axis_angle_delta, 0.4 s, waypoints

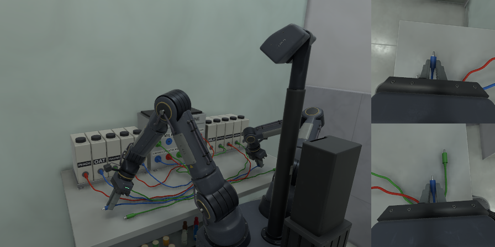R 374 -369 43, 1 -49 -87, -100 -1 0, 14. L 381 474 53, 1 50 -87, 100 -1 0, 14. Base. Camera -468 657 632, 82 -50 -27, -52 -86 3

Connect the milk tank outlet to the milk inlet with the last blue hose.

right position: 2.7 1.5 11.1; rotation: -0.01 0.01 1.00 24.3; gripper: 0.0
left position: 2.4 -5.0 14.0; rotation: 0.01 0.00 -1.00 24.3; gripper: 0.0
base: 0.0 0.0 0.0
